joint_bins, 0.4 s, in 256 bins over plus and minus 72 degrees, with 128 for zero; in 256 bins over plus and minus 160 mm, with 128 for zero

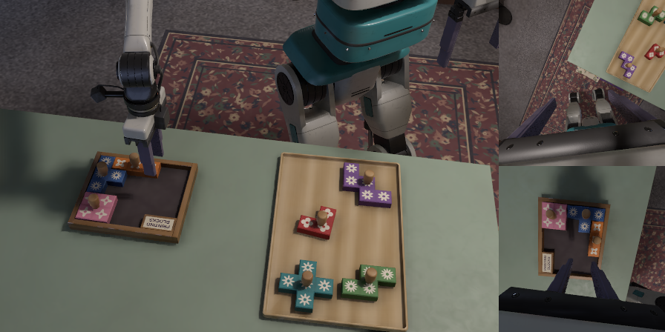R joints 62 121 -80 98 -78 74 -76, 186 -652 101, 0 0 -100, -79 61 0, 44. L joints 114 16 -83 103 116 -98 90, 345 14 282, 0 0 -100, 0 -100 0, 128. Torso joints 342. Base. Camera 1021 -834 1098, -57 28 -77, 44 90 0

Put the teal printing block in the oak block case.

121 106 146 128 120 136 159 88 128 128 128 128 128 128 128 255 128 128 128 128
